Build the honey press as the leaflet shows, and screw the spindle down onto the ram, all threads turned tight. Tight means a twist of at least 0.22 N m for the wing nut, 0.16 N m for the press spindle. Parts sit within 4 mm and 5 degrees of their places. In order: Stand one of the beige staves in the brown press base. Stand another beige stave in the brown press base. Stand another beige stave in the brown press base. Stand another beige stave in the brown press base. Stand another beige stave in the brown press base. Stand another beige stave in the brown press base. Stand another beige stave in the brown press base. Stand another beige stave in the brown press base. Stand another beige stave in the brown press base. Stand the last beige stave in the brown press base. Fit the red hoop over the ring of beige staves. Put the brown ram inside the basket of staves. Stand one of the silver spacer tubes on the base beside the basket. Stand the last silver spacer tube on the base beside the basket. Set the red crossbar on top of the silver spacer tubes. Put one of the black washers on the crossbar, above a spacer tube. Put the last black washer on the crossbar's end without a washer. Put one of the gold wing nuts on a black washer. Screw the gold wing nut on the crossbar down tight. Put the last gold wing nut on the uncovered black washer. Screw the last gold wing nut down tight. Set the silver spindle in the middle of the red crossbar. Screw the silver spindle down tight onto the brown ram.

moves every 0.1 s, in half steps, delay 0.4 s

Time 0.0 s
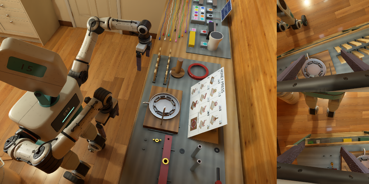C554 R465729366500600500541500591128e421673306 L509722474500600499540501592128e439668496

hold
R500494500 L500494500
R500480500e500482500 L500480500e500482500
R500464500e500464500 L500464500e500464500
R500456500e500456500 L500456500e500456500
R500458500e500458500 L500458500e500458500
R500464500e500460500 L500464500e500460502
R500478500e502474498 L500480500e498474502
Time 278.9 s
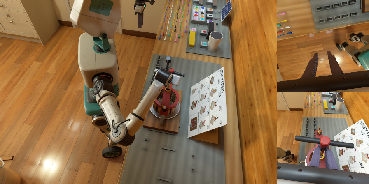C554 R547707430527574561591499460015e486689336 L504718567500600501474501403034e444684598

R500504498
R500506500
R500508500
R500510500
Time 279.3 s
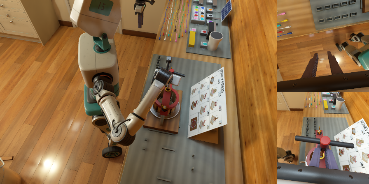C554 R547708430527575561591500460015e486689336 L504718567500600501474501403034e444684598

R500510500
R500510498
R500510498
R498510500
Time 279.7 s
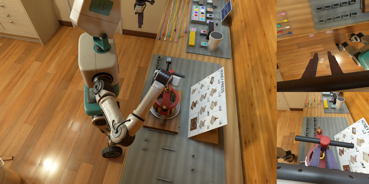C554 R547710430527575561592500460015e485690336 L504718567500600501474501403034e444684598

R500510502
R500498500
hold
hold
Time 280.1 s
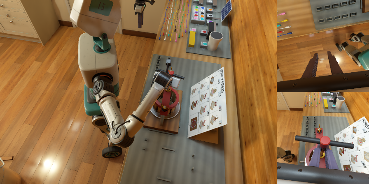C554 R547712430527575561591500460015e485691335 L504718567500600501474501403034e444684598

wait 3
R500500502500514500500
R502500502500530500500
R502500500500536500500
R502502500500536500500
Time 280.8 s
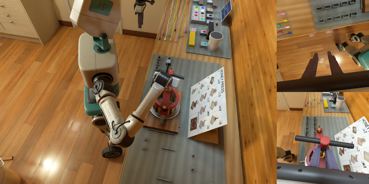C554 R547712430527575561591500460015e485691335 L504718567500600501474501403034e444684598

R502502500500536500500
R502502500500536500500
R502502500500534500500
R502502500500534500500
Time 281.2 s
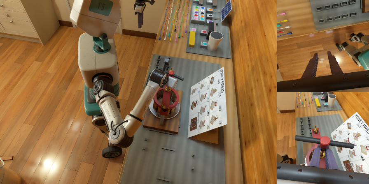C554 R547712429538575555582500443015e484691335 L504718567500600501474501403034e444684598

R502502500500536500500
R502502498500536500500e517464519
R502502498500536500500
R502502498500532500500
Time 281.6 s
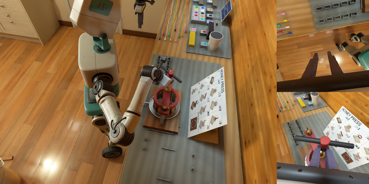C554 R548712429551575542564500423015e485688336 L504718567500600501474501403034e444684598

R500500500500520500500
R500500500
hold
hold
